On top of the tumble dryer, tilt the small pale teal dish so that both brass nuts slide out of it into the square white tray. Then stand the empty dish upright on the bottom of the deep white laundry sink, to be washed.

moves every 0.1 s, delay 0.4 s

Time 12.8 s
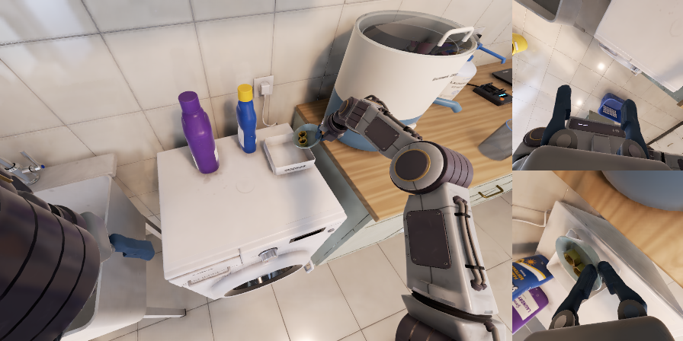C554 R558631383481590539591531472003e571568298 L455570261499600500583500556072e471531202

hold
R499500500501500497500
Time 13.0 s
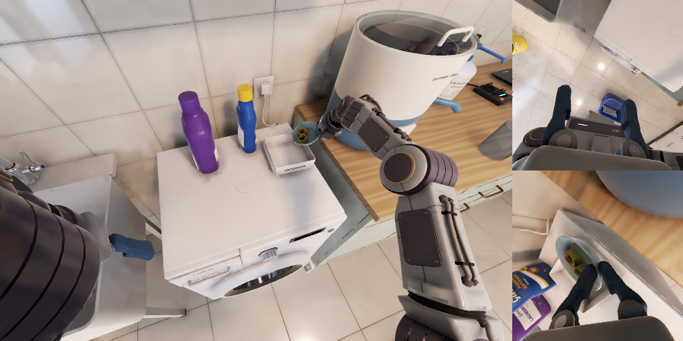C554 R558631385484590541590530469003e569571299 L455570261499600500583500556072e471531202

R499500499503501494500
R497499499506501488500
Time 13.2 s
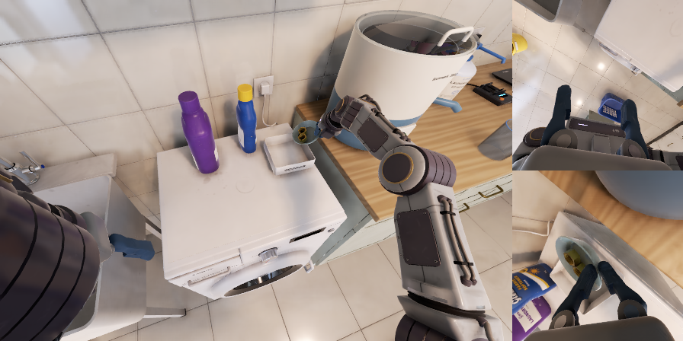C554 R558631386484589542590531469003e568572299 L455570261500600500583500556072e471531202

R495499498508500484500
R493499497509500480500
R492499496510500479500
